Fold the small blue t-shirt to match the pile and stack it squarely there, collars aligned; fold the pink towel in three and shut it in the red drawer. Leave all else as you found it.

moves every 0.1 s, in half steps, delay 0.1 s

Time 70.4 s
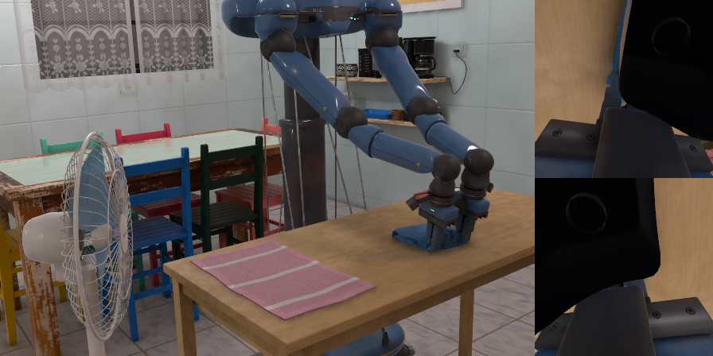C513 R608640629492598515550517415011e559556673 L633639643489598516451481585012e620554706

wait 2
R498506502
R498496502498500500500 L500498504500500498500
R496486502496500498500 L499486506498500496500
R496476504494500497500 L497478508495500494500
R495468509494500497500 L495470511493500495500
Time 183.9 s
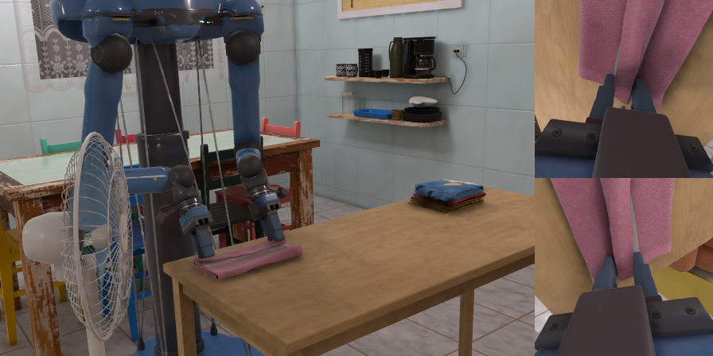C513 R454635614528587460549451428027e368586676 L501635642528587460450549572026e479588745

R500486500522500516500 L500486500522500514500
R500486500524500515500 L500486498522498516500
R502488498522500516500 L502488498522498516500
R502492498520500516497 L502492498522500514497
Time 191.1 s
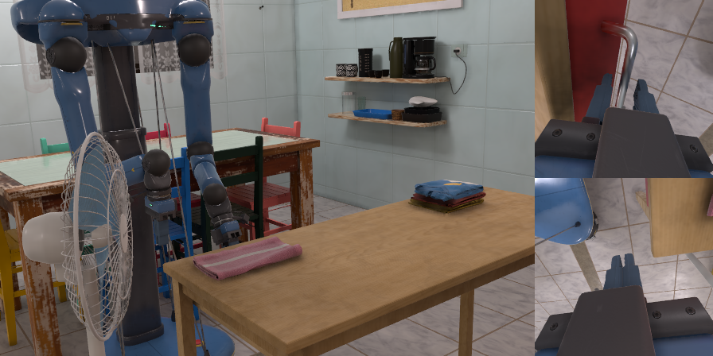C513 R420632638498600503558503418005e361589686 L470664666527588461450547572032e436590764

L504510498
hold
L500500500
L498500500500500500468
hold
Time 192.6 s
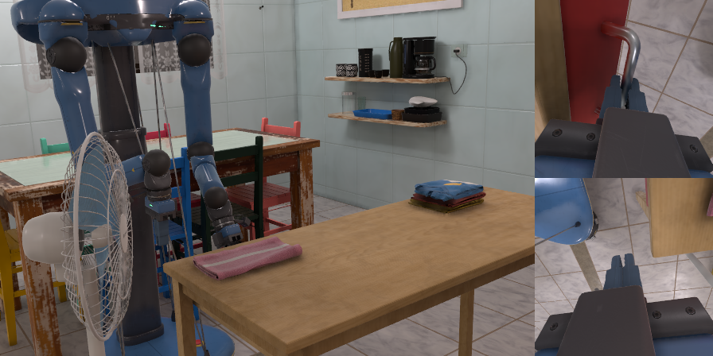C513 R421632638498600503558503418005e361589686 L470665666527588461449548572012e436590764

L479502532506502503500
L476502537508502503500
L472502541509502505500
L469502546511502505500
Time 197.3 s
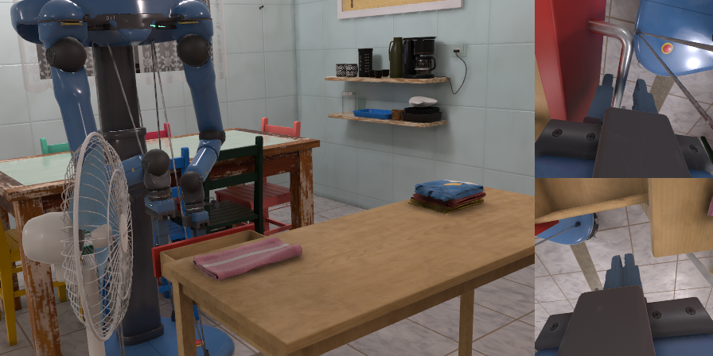C513 R420632638498600503558503418005e360589686 L436666716508599488443515581030e444581797

R504500498500508500540 L502480498
R504498498500514500540 L502464498
R506498495502516500540 L500448500
R507498493502516500540 L498440502500496500500
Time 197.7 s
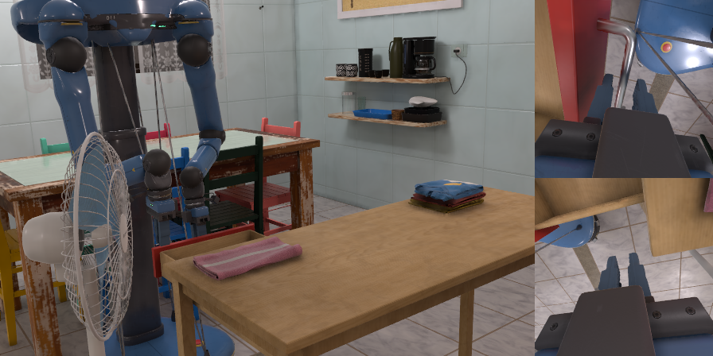C513 R421632637499600503550504414030e361589685 L436658715508599488444515581030e444580799

R509498493500518500528 L498436502500490500500
R509498493500520500500 L502436498500486502500
R511498491500520500500 L509442491500484504500
R511498489502522500500 L518450480500482504528
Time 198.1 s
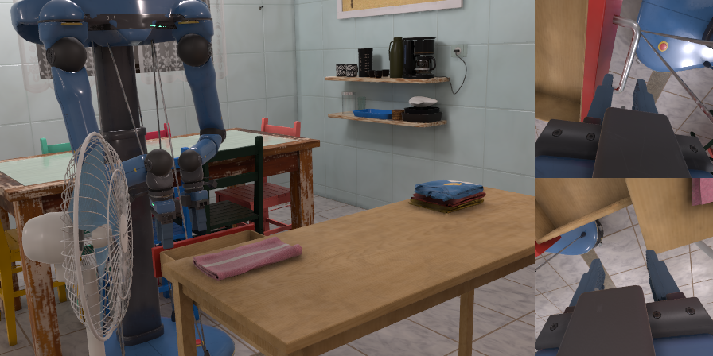C513 R423631636499600504537504407058e364588683 L437644715508599489436514575030e443579801

R513498489502524500500 L527458471502480504500
R517498488502524500500 L536466462502476504500
R520498484500524500500 L543472453500474504500
R522498481500526500500 L550480444500474504500
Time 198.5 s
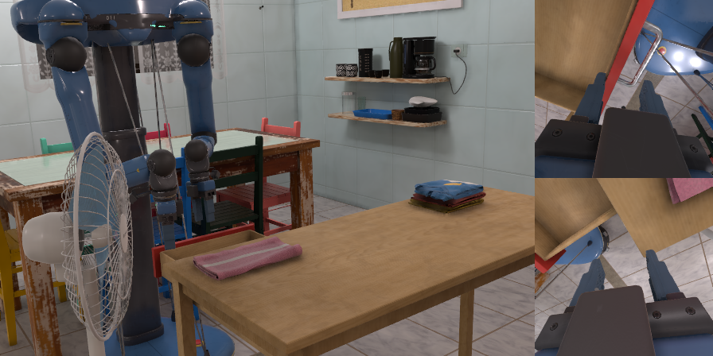C513 R427631632500600505517505402058e367587680 L446636705506599491422510561058e434583792

R524498481502528500500 L557484435500474504500
R526498479502528498500 L563486431502472504500
R526498477500528500500 L564488428502470504500
R528500477500528500500 L562490429500470504500
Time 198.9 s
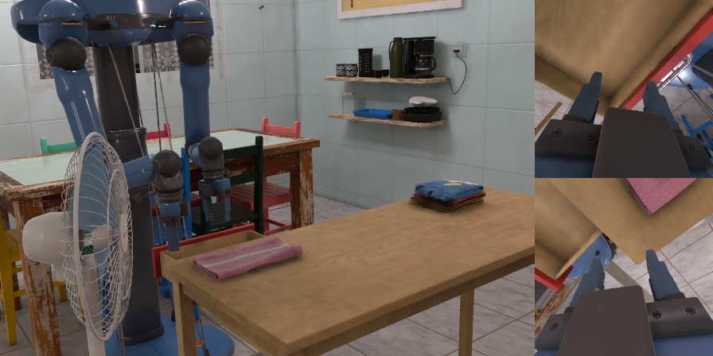C513 R433631627501600506496506400058e372585676 L460633690504600493410507543058e433589772

R530498477502528500500 L563490431500470504500
R530498477502530500500 L563492431500468504500
R530498477502530498500 L561492429500468504500
R528498479502528498500 L561492429501468506500
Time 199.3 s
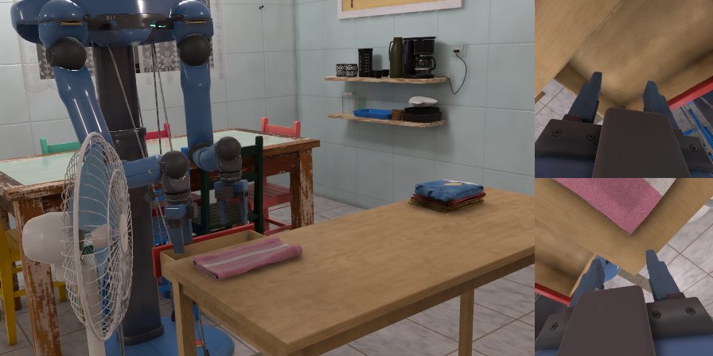C513 R439631623503600507476507403058e377582671 L472632676502600494403503523058e440590751

R526498479500528500500 L559494431501468506500
R526500479500528500500 L557496435500466504500
R526500479500528500500 L554496440500468504500
R526500479502528500500 L548496444500470504500
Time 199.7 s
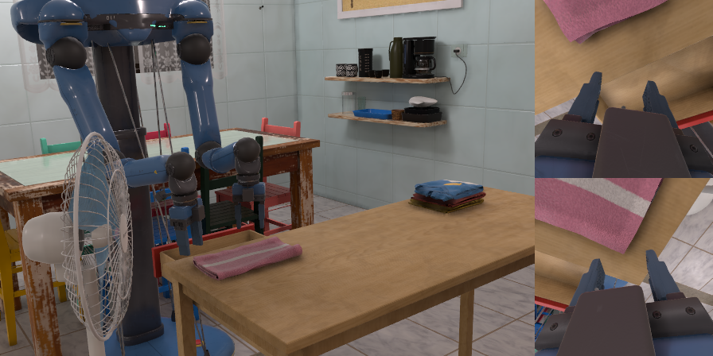C513 R445631618505600507456508411058e382579667 L485631662499600496400499498058e449587734

R526498479502526500500 L542498447500470504500
R526498479500526500500 L541498449500470504500
R526500479500524500500 L539498453501470506500
R526500479500522498500 L537498456498472504500
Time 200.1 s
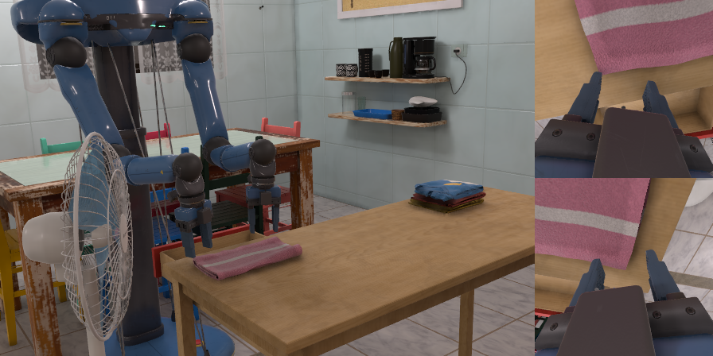C513 R451631613506600507439509421058e387574662 L494631651496600496403495475058e457581722

R524500481502522498500 L534500458498474504500
R522500483502522500500 L528500465500476504500
R519500486500520500500 L525498471500478504500
R515500488500518500500 L520498478500478502500
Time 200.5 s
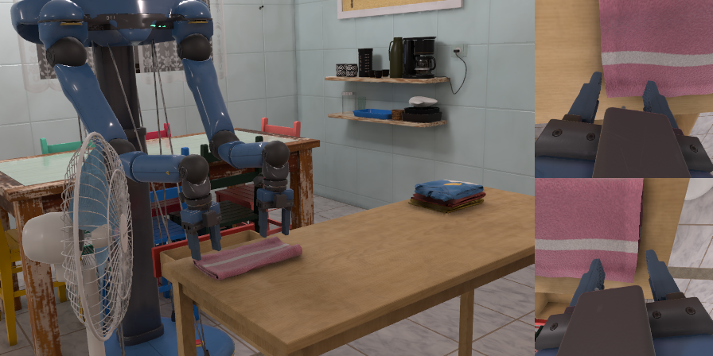C513 R456631609507600506427509432058e391570659 L500631642493600495410492458058e463575714

R511502491500516500500 L514500482500480502500
R511500493500516498500 L509502487500482502500
R508502495500514500500 L507502491500484502500
R506500497500510500500 L504502496500490502500
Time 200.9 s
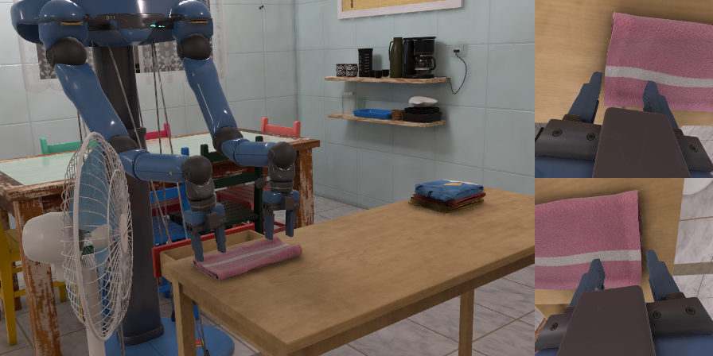C513 R458632608508600506419510442058e393568657 L503631639492600495418490444058e466572711

hold
L500500500500498500500
hold
hold
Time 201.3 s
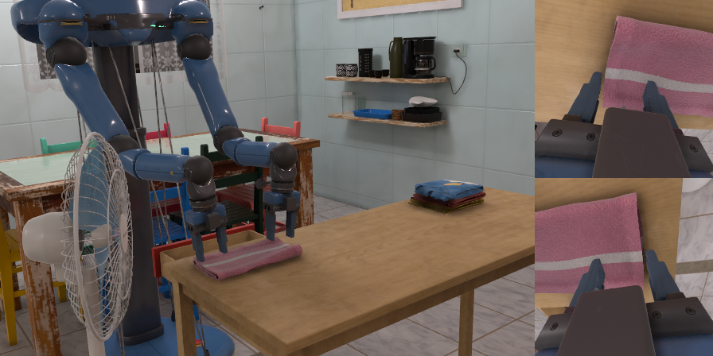C513 R458631608508600506418510443058e393568657 L503632639492600495418490443058e466572710

hold
R498500500
R496500500
hold
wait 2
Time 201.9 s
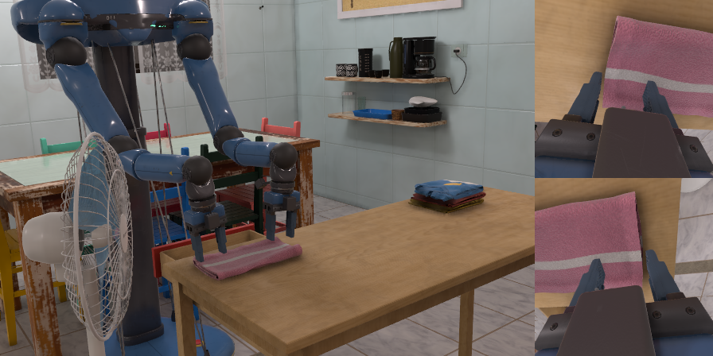C513 R458632608508600505418510443058e393568657 L503632639492600495418490443058e466572710

R500512500502500500500 L500512498498500502500
R500524500502500498500 L502524496
R500526500 L502526496
R500524500 L502524496498500500500
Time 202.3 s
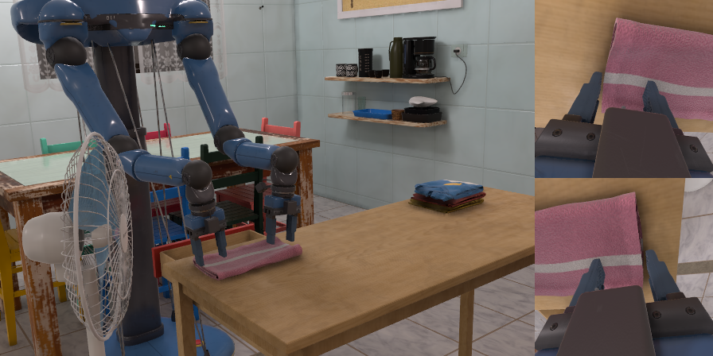C513 R458636608509599506418511443058e393568657 L503636638491599494418489443058e467571710

R500520500500500498500 L502520498
R500516502 L502516500
R500512502 L500512500
R500508500 L500510500500500502500
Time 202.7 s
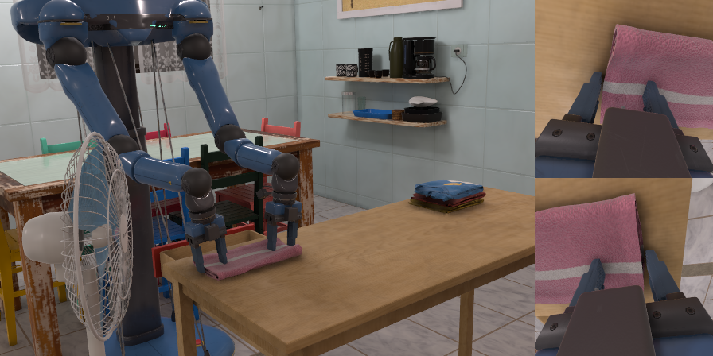C513 R458640608510599506418512443058e393568656 L504640638491599493418488443058e467571709

R500506500 L500506500
R500506500502500500494 L500504500500500500494
R502504502 L498504498
R504502502502500498490 L496504498498500502490
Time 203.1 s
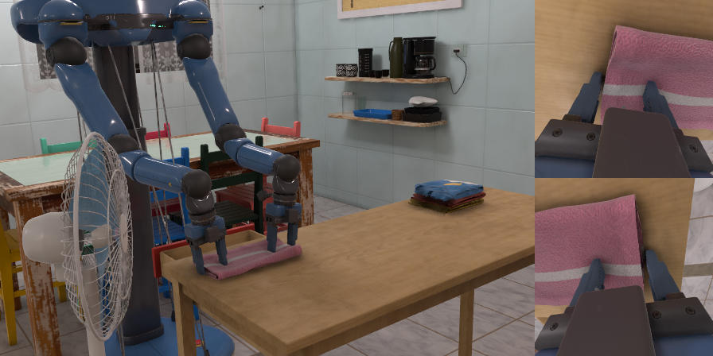C513 R458640608510599507419513443058e393567656 L503640638490599493419487443051e468570709

R504504504502500498490 L496504498498500502490
R504504504502500498490 L498504498500500502497
R502502502502500500496 L498504498500500502500
R502502502502500498490 L498502498498500502495
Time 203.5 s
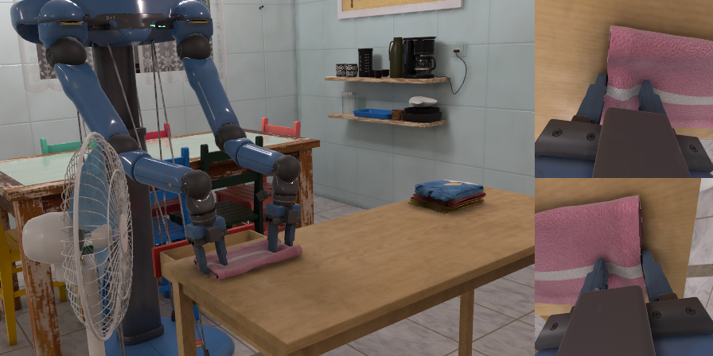C513 R459640608512599508419515444048e394567656 L503640637488599492419485444045e468570709

R502504504502500498490 L496502498498500502500
R502504504502500498500 L496504498498500502496
R504502504504500498500 L496504498498500502500
R502502504504500498493 L496504498498500504495
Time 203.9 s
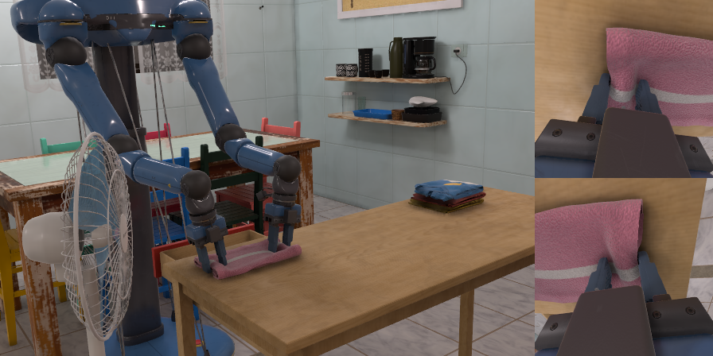C513 R460640609514598510419518444039e393567656 L502640637486598490419483444037e468570709

R502504504504500496500 L496502498498500504500
R502504502504500496496 L496502498498500504496
R502502504504500496500 L496504498496500504500
R502502502504500496495 L496504498497500506495
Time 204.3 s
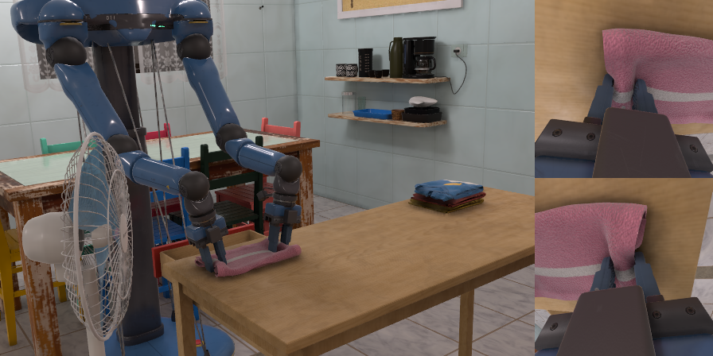C513 R461640610518597513420522444026e393568655 L501640636482597487420478445026e468570709

R502502504505500493500 L496502498495500507500
R502504504505500493494 L496502498495500507495
R504502504505500493500 L494502497497500506500
R504502502503502494492 L496502498497500506492
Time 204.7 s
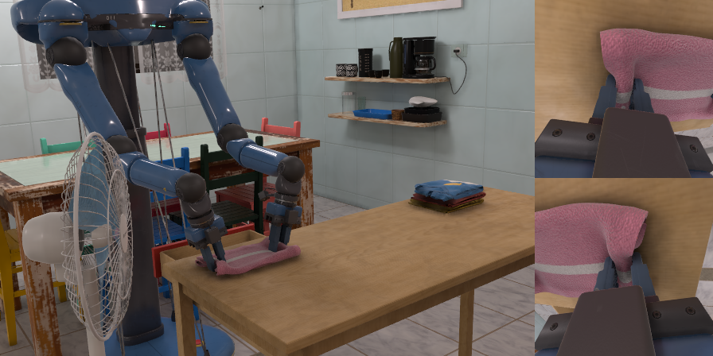C513 R461640610523596516421528445023e391568655 L500640635478596484421473445022e469570710

R502502502 L496502498
R502502502502500500500
L498504500500500500491
L498504500500500500491
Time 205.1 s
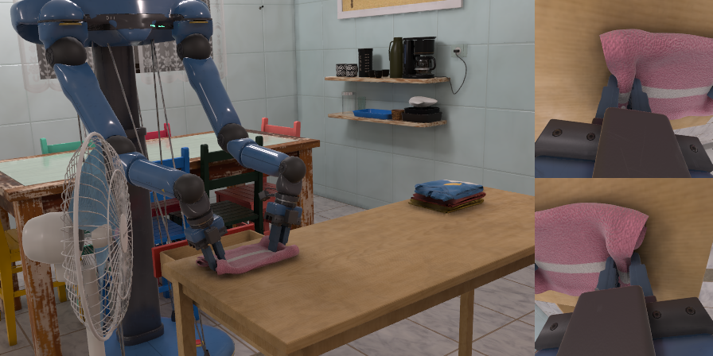C513 R462640610524595517421530446019e391568655 L500640635476596483422470446014e469570710

R500504502500500500507 L498504500500500500503
hold
hold
R500500500 L500500500
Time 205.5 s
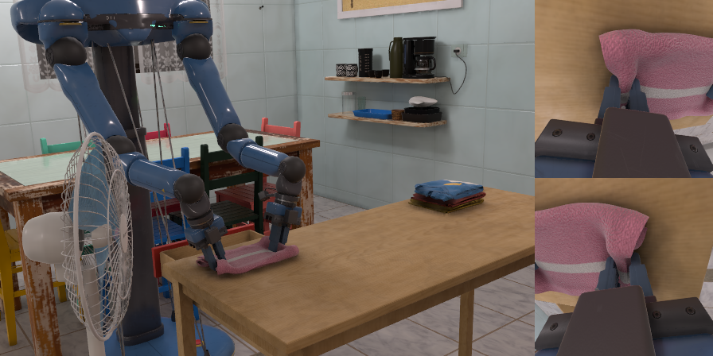C513 R462640611525595517422530446020e391568655 L500640635476596483422470446018e469570710

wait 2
L500502500
hold
R500502500500500500490 L500502500500500500491
L500502500500500500491
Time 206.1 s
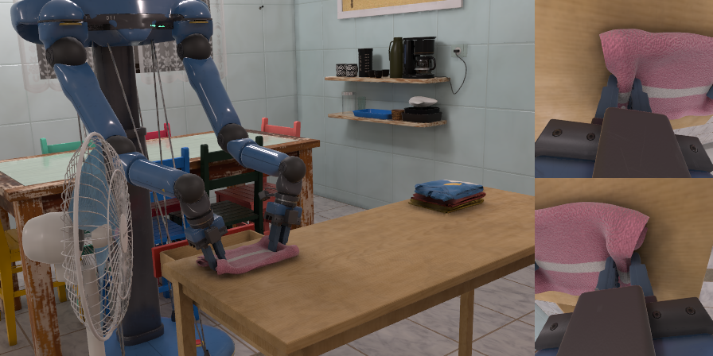C513 R462640611524595517422530446020e391568655 L500640635476595483422470446018e469570710

L500502500500500500491
R500502500500500500492 L500502500500500500493
R500502500500500500493 L500502500500500500493
R500502500500500500493 L502502500500500500494
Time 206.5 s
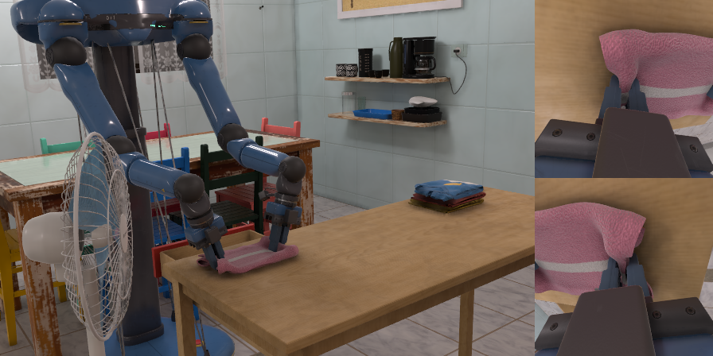C513 R462640611525595517422530446014e391568655 L500640635476595482422470446013e469570710

R500504500500500500493 L502502500500500500494
R500504498500500500493 L500502500500500500494
L500502500
hold
hold
R500502500
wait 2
R500498500 L500496500
R500494500 L500492502502500500500
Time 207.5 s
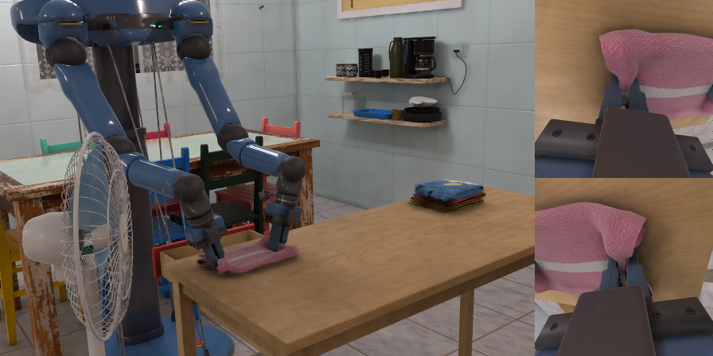C513 R462639611525595517422530446013e391568655 L500639635476595482422470446013e469570710

R500490500 L500488502
R498484502 L500484502
R498480504 L498480504
R497478506 L497478508
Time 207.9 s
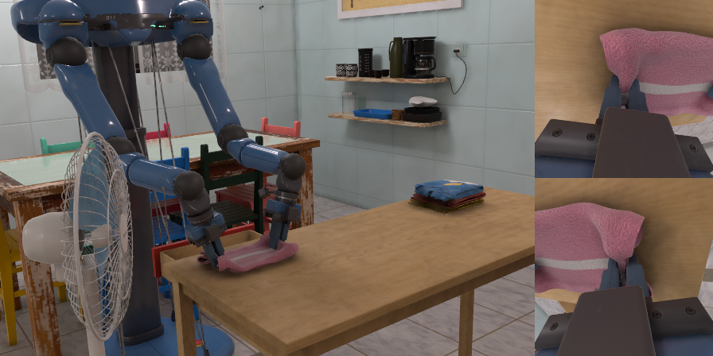C513 R462636611525595517422530446013e390569656 L500636636476596483422471445012e469571711

R497474508 L497474510
R497472512 L495472513
R496472515 L496474515
R494476515 L496476515
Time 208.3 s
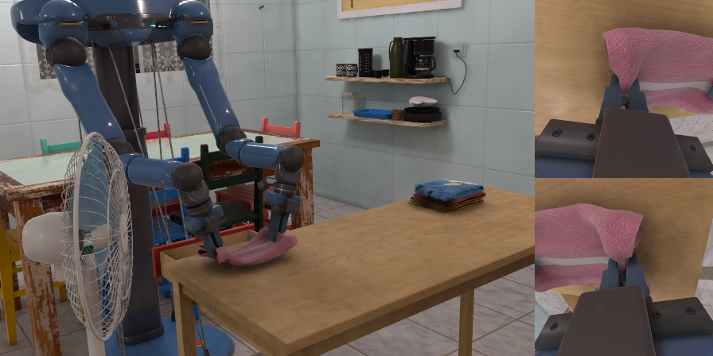C513 R461631613525595517422530446013e388572658 L499631638476596483422471445012e467573714

R494478515 L494478515
R494482517 L492482519
R494484521 L492484521
R494486521 L492486521
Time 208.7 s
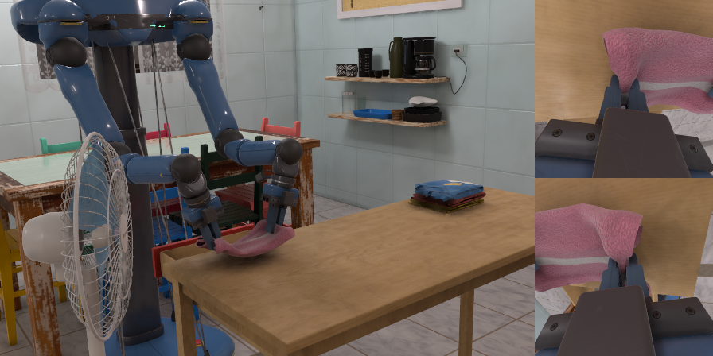C513 R460627616525595517422530446013e387574661 L498627641476596483422471445012e465576717

R493494513 L496492515
hold
hold
hold
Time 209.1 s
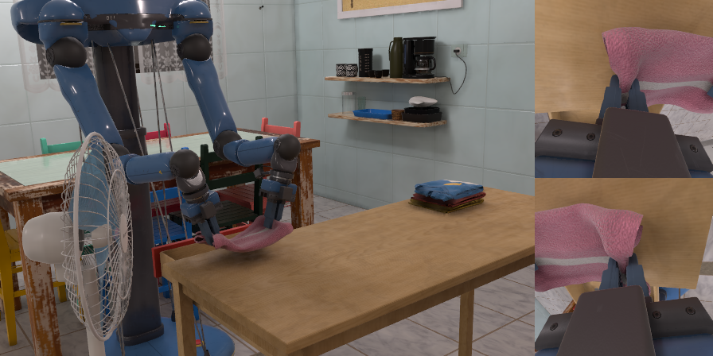C513 R459626619525595517422530446013e386575662 L497625644476596483422470445012e465577719

R500498500
hold
hold
hold
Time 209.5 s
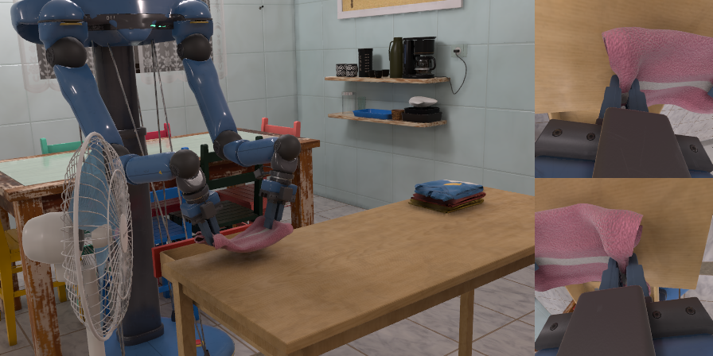C513 R459625619525595517422530446013e386575662 L497625644476596483422470445012e465577718

hold
R495500511498500500500 L495498511
R491498523 L491498523498500498500
R488498536498502498500 L486498536
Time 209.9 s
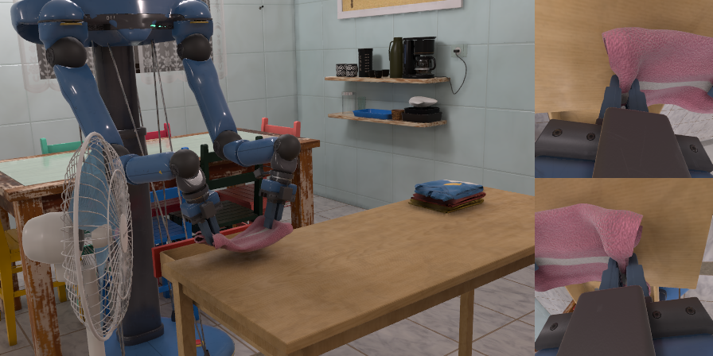C513 R458626621525596516422530445013e384577664 L496625646476596483421471445012e463578721

R485496544498502498500 L485498544496500498500
R481498550498500498500 L482498552
R480500555498500498500 L478500559498498498500
R477502561498502498500 L478502559
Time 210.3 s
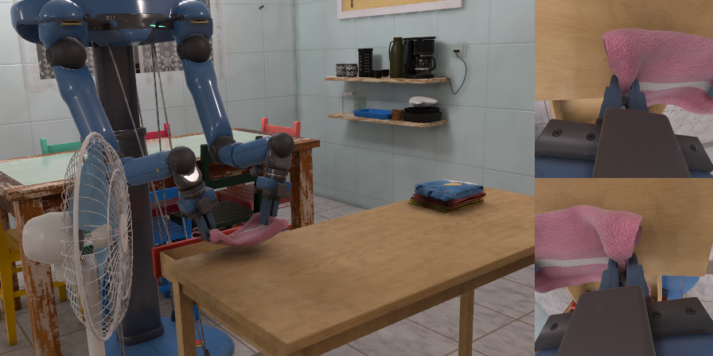C513 R455625630526595514422530445013e378582673 L493625655477595480421470446012e457584731

R477500561 L477502561498500500500
R478500559498500498500 L479500561498500500500
R480502555 L480500557
R480502553 L480500555
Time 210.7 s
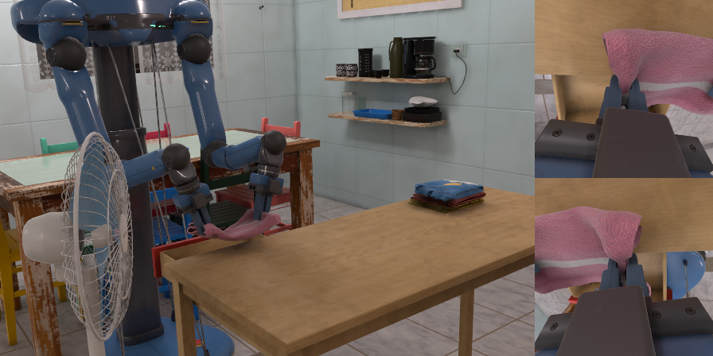C513 R450625645528595512422530445013e369587682 L487625670478595479422470446012e450588742

R479502551 L480502553
R481504550500500502500 L481504550502500498500
R481504550 L481504550
R483504546500500502500 L483506548
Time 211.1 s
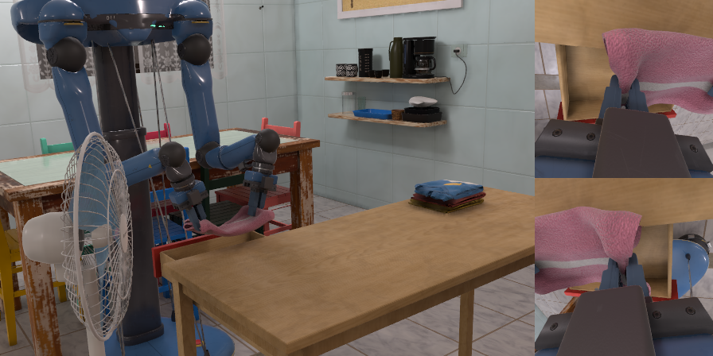C513 R446626654527596512421529445013e363589688 L484626680479596479421471445012e443590751

R485506542500500504500 L485506544502500500500
R486508536 L486508538504500498500
R487510528498500502500 L489510529504502498500
R490512521498500504500 L492512521504502498500
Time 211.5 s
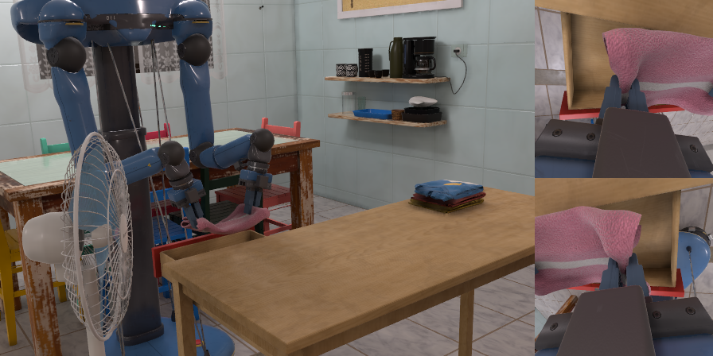C513 R442628664525596512421527445013e358590691 L480628690480596481421473445012e438590757

R494516517 L494516517504500498500
R494524515501498506500 L494524515506500497500
R495528511501498506500 L495530513506500497500
R497530506499500506500 L497530508504502498500
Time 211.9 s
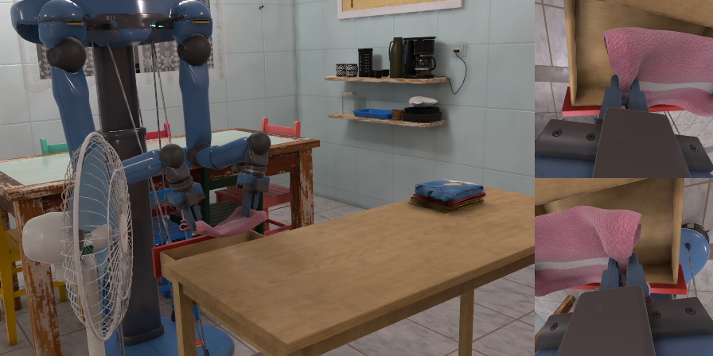C513 R441633667521597512420524445013e357590692 L479633693482597485420476444012e435590759

R496532504499500506500 L497530506504502498500
R498530504498500504500 L498528502504500498500
R498526502498500504500 L500528502504500498500
R498526500 L500528500504500498500
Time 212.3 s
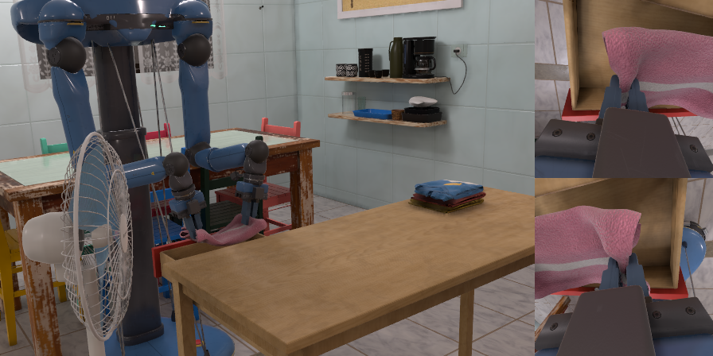C513 R441639668518598511420521444013e357590692 L478639694483598487420479444012e435590760

R500528498498500504500 L500528500504500498500
R500528498 L502526500
R500526500498500502500 L500524500502500498500
R498516500 L500516500
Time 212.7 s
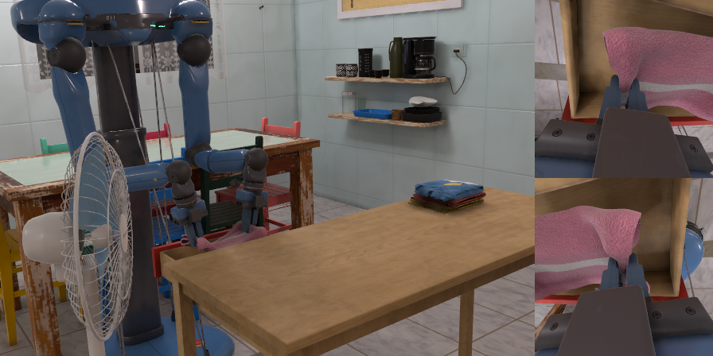C513 R441645668516598511419519444013e358590692 L478645694484598489419481444012e435590760

R500504500
L500500502500500498500
hold
hold
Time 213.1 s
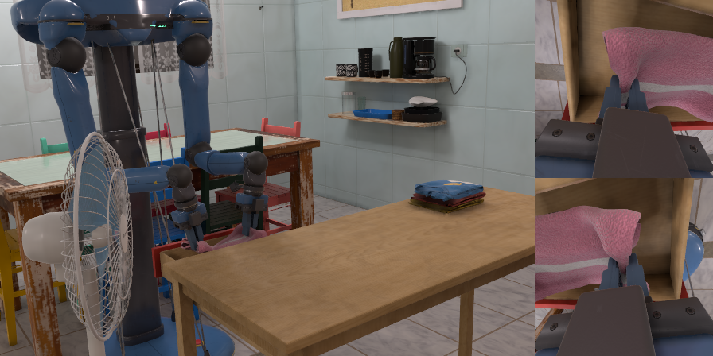C513 R441647668515598510419518444013e358590692 L478647694485598490419482444012e434590760

hold
hold
R498506500 L500506500
R498516500498500502500 L500516500
R498524500 L498524500502500498500
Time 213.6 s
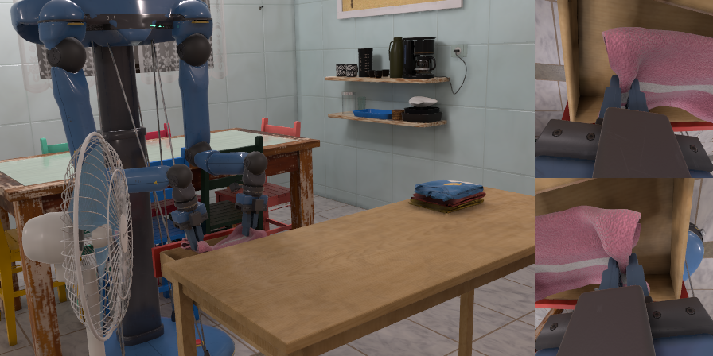C513 R441648668515598510419518444013e358590692 L478648694485598490419482444012e435590760

R500528498498500502500 L498528500
R498536500498500502500 L498534500502500498500
R498538500496500502500 L498538500502500496500
R496538500496500504500 L498538502502500496500
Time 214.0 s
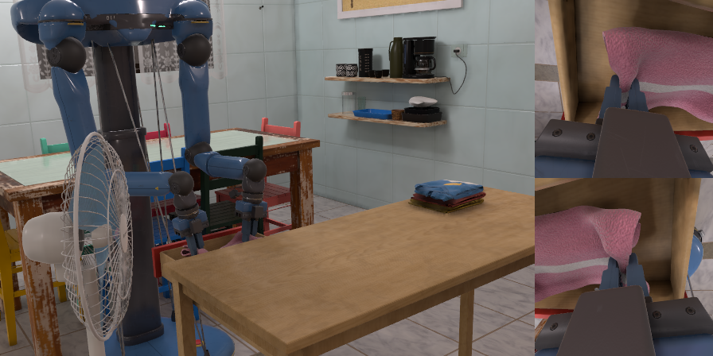C513 R441656668513599509419516444013e359589692 L478656694487599491419485444012e435590760

R498534500 L498534502502500498500
R498530500498500502500 L500530500502500498500
R498526500 L500526500502500498500
R498522500498500502500 L500522500502500498500
